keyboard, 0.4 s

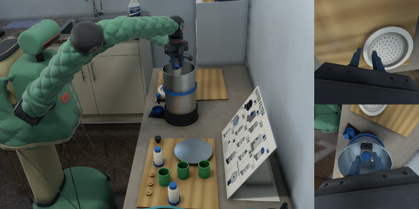R 43 698 1463, 0 100 0, 86 0 51, 35. L 50 914 1746, 1 100 0, -50 1 -87, 32. Base. Camera 984, -4 53 85, 100 8 0

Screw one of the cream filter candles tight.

R> a1 w2 q46 L> a2 w1
